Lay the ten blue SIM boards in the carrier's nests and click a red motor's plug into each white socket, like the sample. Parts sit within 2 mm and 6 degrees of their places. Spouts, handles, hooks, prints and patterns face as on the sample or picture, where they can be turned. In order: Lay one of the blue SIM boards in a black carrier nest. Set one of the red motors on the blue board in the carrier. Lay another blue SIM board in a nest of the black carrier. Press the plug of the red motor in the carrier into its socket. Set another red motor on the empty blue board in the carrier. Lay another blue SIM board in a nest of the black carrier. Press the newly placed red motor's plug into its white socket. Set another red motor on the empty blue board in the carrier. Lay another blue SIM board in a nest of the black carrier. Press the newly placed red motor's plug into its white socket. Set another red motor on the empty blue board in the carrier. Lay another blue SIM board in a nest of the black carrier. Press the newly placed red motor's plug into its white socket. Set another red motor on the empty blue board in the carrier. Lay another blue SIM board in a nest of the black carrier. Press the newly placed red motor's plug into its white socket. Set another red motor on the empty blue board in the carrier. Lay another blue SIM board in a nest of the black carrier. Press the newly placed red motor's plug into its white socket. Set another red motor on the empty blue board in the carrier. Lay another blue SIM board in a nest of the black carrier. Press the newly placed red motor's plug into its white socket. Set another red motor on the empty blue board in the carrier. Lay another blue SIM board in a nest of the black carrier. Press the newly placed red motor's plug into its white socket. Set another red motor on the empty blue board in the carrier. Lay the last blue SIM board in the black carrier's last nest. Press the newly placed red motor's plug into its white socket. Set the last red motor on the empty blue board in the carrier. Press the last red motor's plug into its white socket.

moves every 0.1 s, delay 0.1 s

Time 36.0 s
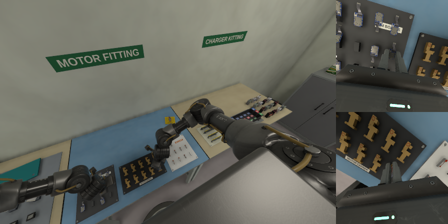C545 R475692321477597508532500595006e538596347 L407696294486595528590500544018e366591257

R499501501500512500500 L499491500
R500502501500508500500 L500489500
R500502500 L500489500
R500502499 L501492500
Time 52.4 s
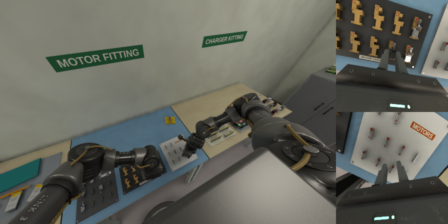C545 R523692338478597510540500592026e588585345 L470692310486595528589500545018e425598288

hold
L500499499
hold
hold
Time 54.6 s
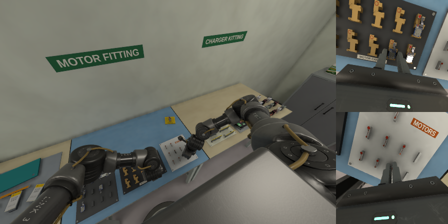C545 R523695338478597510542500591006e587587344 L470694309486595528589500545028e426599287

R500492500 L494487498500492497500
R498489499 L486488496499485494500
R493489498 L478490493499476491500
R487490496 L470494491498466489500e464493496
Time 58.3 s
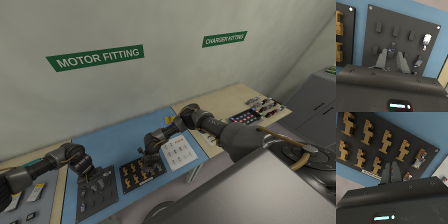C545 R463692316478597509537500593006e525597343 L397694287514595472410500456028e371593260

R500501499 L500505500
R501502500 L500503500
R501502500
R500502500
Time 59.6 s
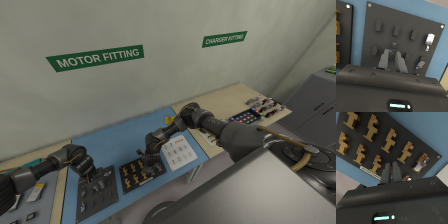C545 R463693315477597507530500595022e526598342 L397696287514595472410500456018e371594261

hold
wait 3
R503499500 L501499500
R505499500 L501497500
R509499499 L500493500
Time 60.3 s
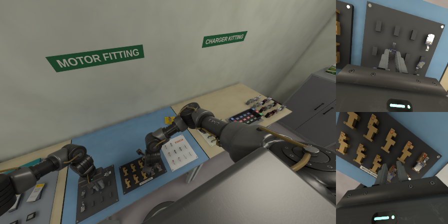C545 R464693315477597507530500595026e527597343 L397695287514595472410500456018e371594261

R510500499 L500490500
R508501499 L500489500
R503503500 L500490500e495490501
R501508500 L500493500e496489503
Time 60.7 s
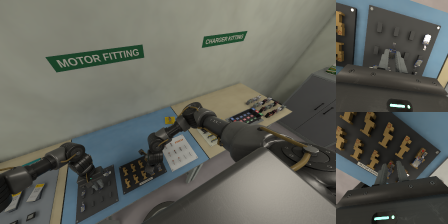C545 R467693315477597507530500595026e529598343 L397691287514595472410500456018e369592260

R500511500 L500496500e498491503
R500511500 L500498499
hold
L499501501500500500500
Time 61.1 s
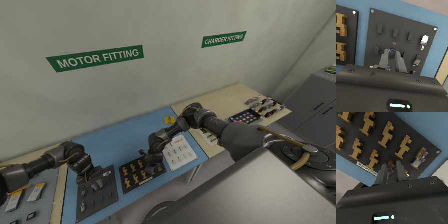C544 R466694316477597507530500595026e529599344 L397690288514595472410500456018e368590262

hold
hold
L499500501
hold
L498500502
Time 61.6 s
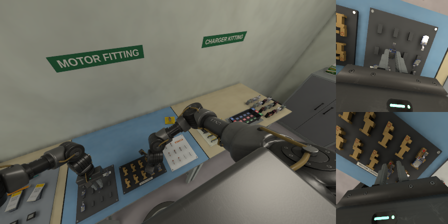C544 R466694316477597507530501595026e529598344 L397690288514595472410500456018e368590262

hold
hold
hold
R500501500 L503499504502505499500
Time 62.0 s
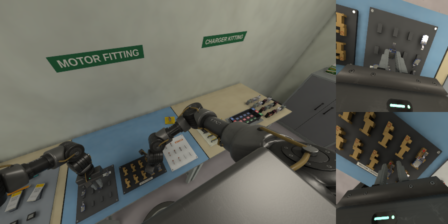C544 R467694315477597507530501595026e529598344 L397690288514595472410500456018e368589262

R501493500 L508498507504512498500
R503488503501500500500e501491505 L515497510506521497500
R507487506e505488508 L523496512508529496500
R514490510 L529497515511537495500
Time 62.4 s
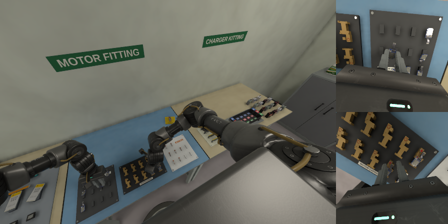C545 R469691316477597507530500595026e530596345 L403689291511597477402506480018e370588263

R519493514500501500500 L533499518512542495500
R523496518500502500500 L533500520512545496500e516494519
R526498520500502500500 L534500520511545497500e519492522
R528500521500502500500 L533500520511545499500
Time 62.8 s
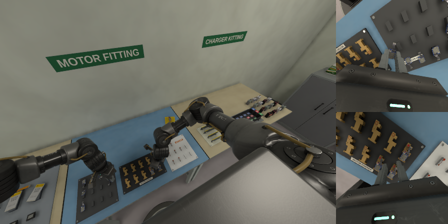C545 R477689322477597508532500595026e540593348 L415689298506599488409510540018e376586271

R528500521 L534500519510546500500
R528500521500502500500 L534500519509547501500
R528499521e531490505 L534499519509546502500
R528500521500502500500e530490504 L533500520508546504500
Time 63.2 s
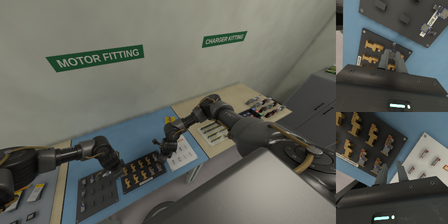C545 R488689331477597508535500594026e553590351 L429689306500600499452501587018e386584280

R528500521500502500500e530491502 L533500520508545505500
R528501521e531492501 L534500520507546507500
R528500521500502500500 L533499519506546508500
R528500521 L534500519506547510500
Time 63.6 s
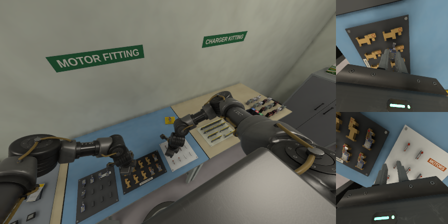C545 R499689339478597509537500593026e564586351 L442689314494599510513491599018e401581289

R528500522500502500500 L533500519505545510500e537504512
R528502522500502500500 L533502520505545512500e534515505
R527504520500502500500 L531504518503543513500e532520501
R523506518 L528506516503539512500e530519500
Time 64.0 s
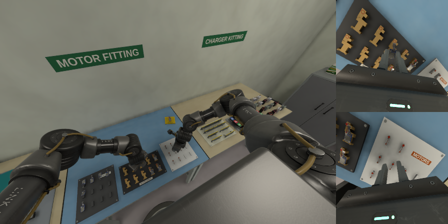C545 R510689348478597509539500592026e575584350 L455689322488597522569492572018e415585292

R519508514500501500500 L523508513502531510500e524517498
R513507509 L515507508501521507500e516514497
R507505505500501500500 L509505505501512504500e510510497
R503502502 L503502502501505502500
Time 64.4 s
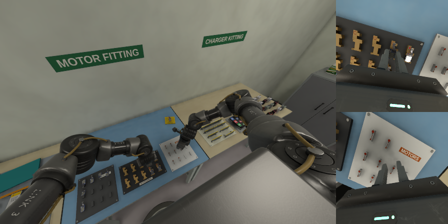C545 R515692352478597509540500592026e579584349 L462692326486595527589500546018e422590291

hold
hold
hold
hold
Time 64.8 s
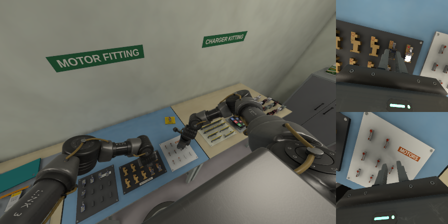C545 R516692353478597510540500591026e580584349 L462692326486595528590500544018e423591291

hold
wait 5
L501500499
hold
hold
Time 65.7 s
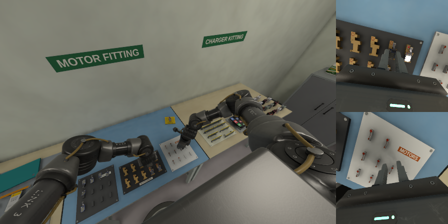C545 R516692353478597510540500591026e580584349 L462692326486595528590500544018e423591291

L500500499
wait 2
R501503498500501500490 L500503500
R502506497 L501506500e499509496
R502507497 L501507500e499512494
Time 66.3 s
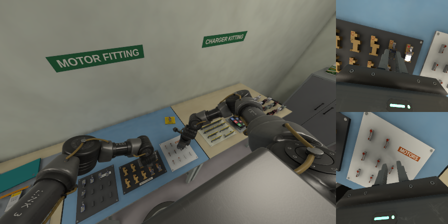C545 R516693352478597510541500591021e580585348 L462693326486595528590500544018e424592291

R501506499 L500506500e498511494
R500504500 L499504500
R500503500 L499504499
hold
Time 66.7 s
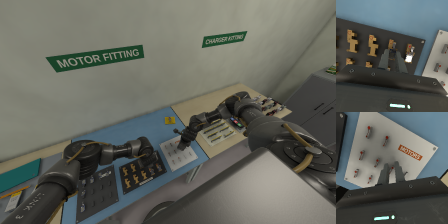C545 R517695352478597510541500591016e579586348 L463695326486595528590500544018e423595289

hold
hold
R500500500500500500491 L500501500500500500510
hold
hold
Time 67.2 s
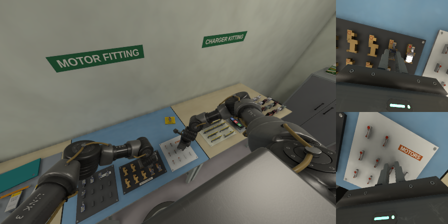C545 R517695352478597510541500591011e579586348 L463695326486595528590500544025e423595289

hold
R500500500500500500497
hold
R499499499 L500497500
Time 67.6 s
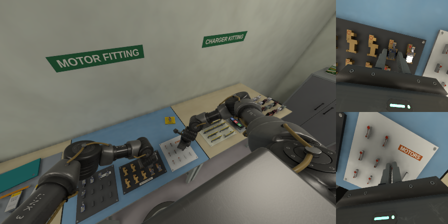C545 R517695352478597510541500591005e579586348 L463696326486595528590500544028e423595289

R499498499500500500507 L500492500
R499496500 L497488499
R500492500 L491487497499500500500
R497490499 L482489494498500499500
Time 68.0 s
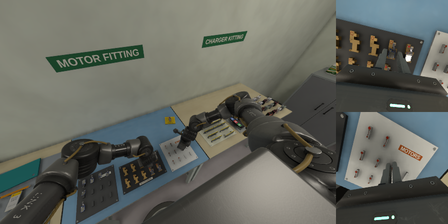C545 R516694352478597510541500591006e580585348 L461692325486595528590500544028e421593290

R491489497 L473491492497500498500
R481490494500501500500 L464494490497500498500
R470491491e473499508 L457496488496500498500
R459494487500502499500 L453498486495500498500
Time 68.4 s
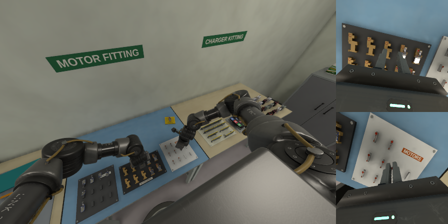C545 R510690350478597510542500591006e575584350 L448689322488596524590500544028e406590288

R452497485500502499500 L451499486495500498500
R448498483500502500500 L452501486496500498500
R447499483500502500500 L452500486496500498500e460490482
R447499483500502500500 L453500486495500497500e462489481
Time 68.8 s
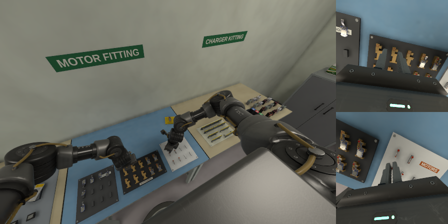C545 R491689343478597510545500590006e557587351 L430689316491598518590500544028e390586281

R448500483500502500500 L453500486495500497500e464489480
R448501483500502500500 L452501486496500498500
R448503483500502500500e447509488 L453503486496500498500
R451505483500502500500e451508486 L456505487496499498500
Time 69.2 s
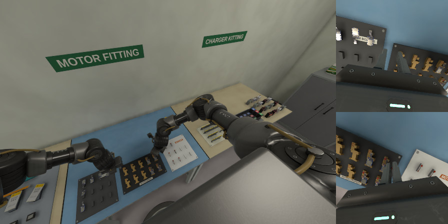C545 R470689337479597511547500588006e535591348 L411689310494599512590500544028e376582272

R459507486e460508486 L464507489496500498500
R470507490501501501500e471508487 L473507492
R482505495 L484505495498500500500
R492503498 L492503498
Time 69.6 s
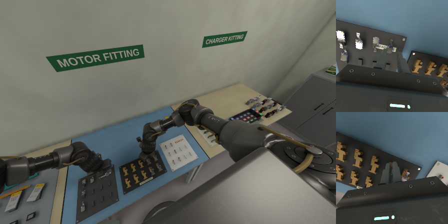C545 R457692333479597512549500587006e523594343 L399692307496600508590500544028e371582267

hold
hold
hold
hold
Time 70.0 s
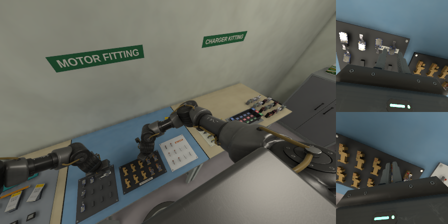C545 R456692332479597512548500587006e522595343 L398692307496600507590500545028e370582267

hold
R500500500
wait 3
R499500499500492500500 L500504500
R499500498500484500500 L501508500
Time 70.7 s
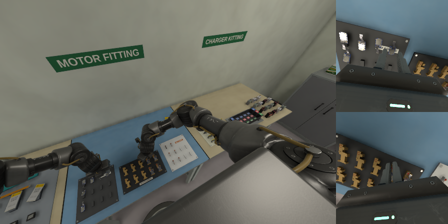C545 R456693332478597512548500588006e522594343 L398692307496600508590500545028e370582267

R500500499500483500500 L501511499
R500501499500488500500 L500510500
R500502500 L500509500
R500502499 L500507500
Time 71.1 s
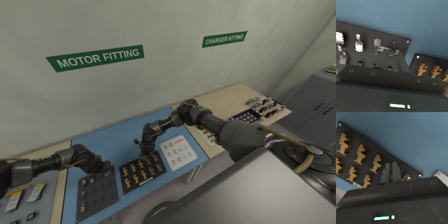C545 R455693332477597507530500596006e522593344 L398696307496600507590501545028e372585267

R500502499 L500504499
L500502500
R500501500
L500501500
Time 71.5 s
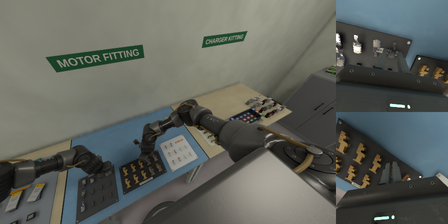C545 R455694332477597507529500596006e522594344 L399698307496600508590500545028e372586267

hold
hold
R500500500499500500520 L500501500500500500488
hold
hold
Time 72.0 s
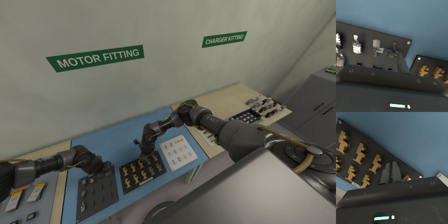C545 R455694331477597506529501596018e522594344 L399698307496600508590500545018e372586267

hold
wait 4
R500501501 L499499499
R500502501501501500500 L499497499
L499491500
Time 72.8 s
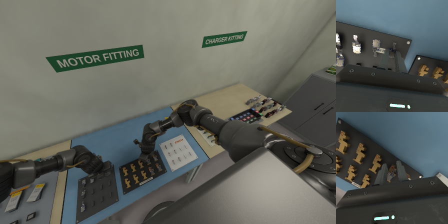C545 R455694332477597507529501596026e522594343 L398698307496600508590500545018e372586267

L500486500
L501484500
L501485500
L500489501
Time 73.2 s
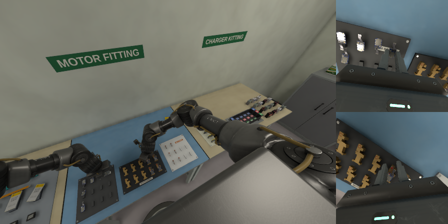C545 R456694332477597508530500595026e522594343 L399693307496600508590500545018e370582267

L500494500
hold
hold
hold
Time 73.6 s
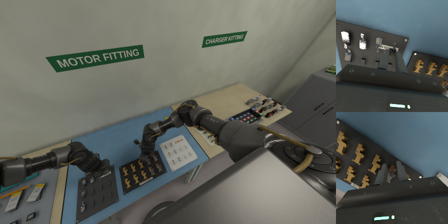C545 R456694332477597507530500595026e523594343 L399690307496600508590500545018e370581267

R500500500500500500483
hold
hold
hold
hold
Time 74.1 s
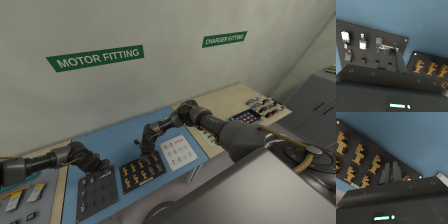C545 R455694332477597507530500595008e522594343 L399690307496600508590500545018e370581267

hold
R500499500500500500518
hold
hold
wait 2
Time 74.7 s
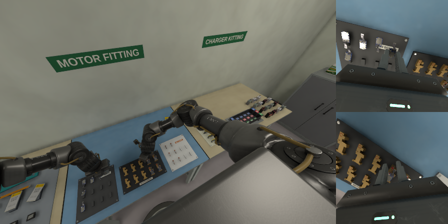C545 R455694332477597507530500595026e522594343 L399690307496600508590500545018e370581267

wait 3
R502498500
R505497499
R509497499
R510499499
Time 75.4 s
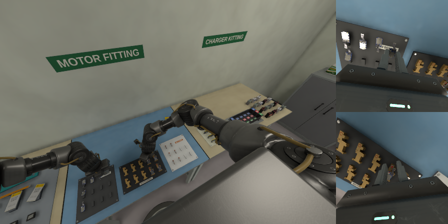C545 R457693332477597507530500595026e524594344 L399690307496600508590500545018e370581267

R507501500
R503503500
R501508500e497503498
R500511500e496504497
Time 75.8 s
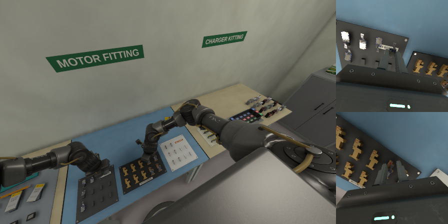C545 R459694332476597507530500595026e525594345 L398690307496600508590500545018e369581267

R501511500
R501511500500500499500
L499501502
hold
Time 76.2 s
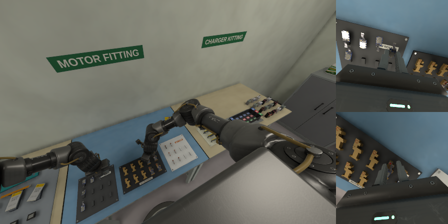C544 R458694332476597507530501595026e525594345 L398690307496600508590500545018e369581267

hold
R501501500 L506498501
R502493500 L513497500
R506488501 L525496500
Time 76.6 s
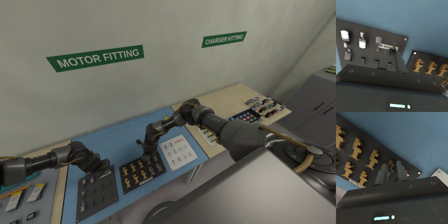C545 R459693331477597507530501595026e526593345 L401690307496600508590500545018e370581267

R514487501501501500500 L535496498
R527490500500502500500 L545497497e520504517
R538493500500502500500 L550498496e526506520
R547496501500503500500 L552500497e529507521
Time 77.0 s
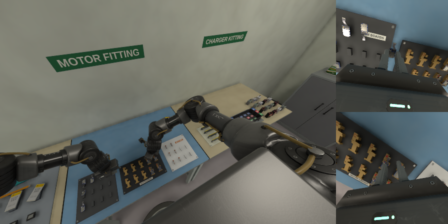C544 R468689332477597508532500595026e534591349 L417688306496600508590500545018e378583274

R553498501500503500500 L553500497
R557500501500503500500e552495507 L554501497500501500500
R556500501500503500500e553494504 L552500497
R556502501500504500500e554495500 L553502496
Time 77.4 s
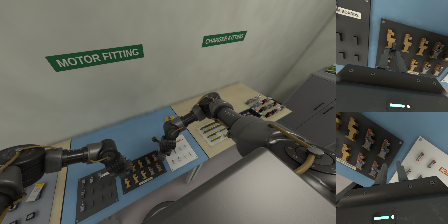C545 R490688332478597509536500593026e554588351 L438688305496600508590500544018e391587281

R554504501500503500500e554497496 L551504496
R549507501500503500500e548498493 L545506497
R539508501 L536508498
R525507501500501500500 L523507499
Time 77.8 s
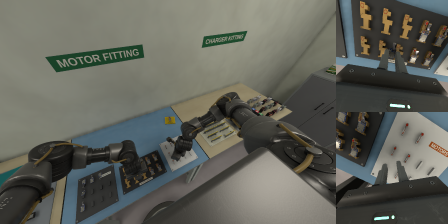C545 R509691333478597510540500592026e573588349 L455691304496600508590501544018e406592286

R514505499 L513505498
R505502499500501500500 L504502499
hold
hold
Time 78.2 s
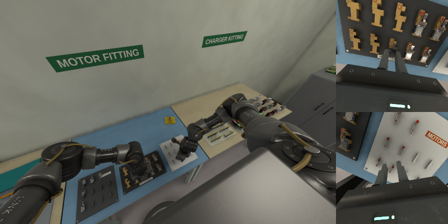C545 R513692333478597510541500591026e577588348 L459692303496600508590500544018e410593287

hold
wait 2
L500500500
hold
hold
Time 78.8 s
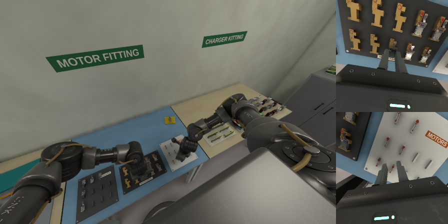C545 R513692333478597510541500591026e577588348 L459692303496600508590500544018e410593287

R500503500500500500490 L501503500
R501506500500501500500 L501505500
R500507500 L500507499500499500500
R500506500 L499506499
R500504500 L499505499
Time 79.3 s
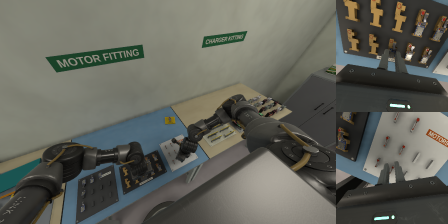C545 R513694333478597510542500591016e577590347 L459694303496600508590500544018e410595286

L500503500
R500501500
hold
hold
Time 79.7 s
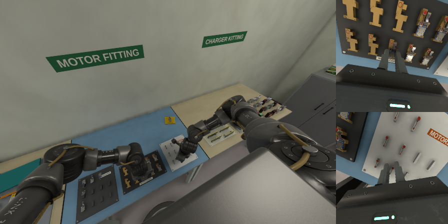C545 R513695333478597510542500591016e577590347 L459695303496600508590500545018e410595286

hold
R500499500500500500491 L499501500500500500510
hold
R500500500
hold
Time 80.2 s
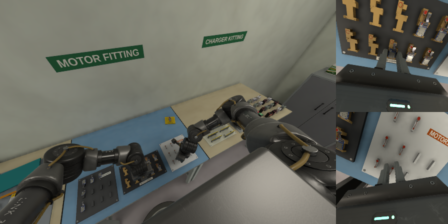C545 R513695333478597510542500591007e577590347 L459695303496600508590500545028e410595286

hold
hold
R500500499500500500497 L501497500
R500499500 L500492500
R500496500 L498488500500497500500
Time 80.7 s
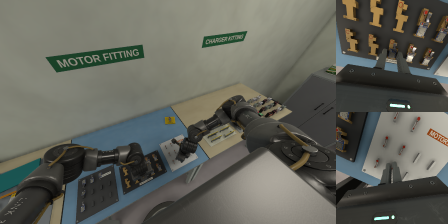C545 R513695333478597510542500591005e577590347 L459695303496600508590500545028e410595286

R500492500500500500507 L493488500500491499500
R497489499 L486489500500482498500
R493489498 L476491500499472497500
R485490494500499500500 L468494501499461497500
